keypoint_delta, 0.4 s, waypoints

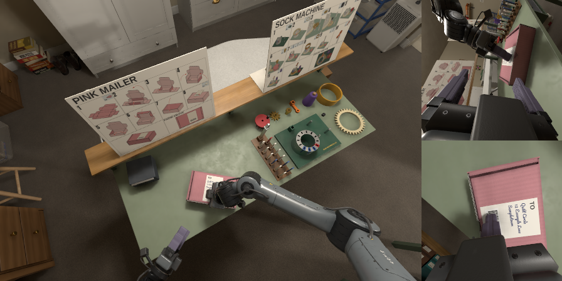R 0 865 86, -31 95 5, 16 0 99, 0. L -98 790 -47, 52 10 85, -2 99 -10, 94. Base. Head 0 68. Camera 944, 0 93 37, 100 0 0

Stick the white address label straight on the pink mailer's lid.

R501477499497500482503500518 L500500500 B500500500 E500500
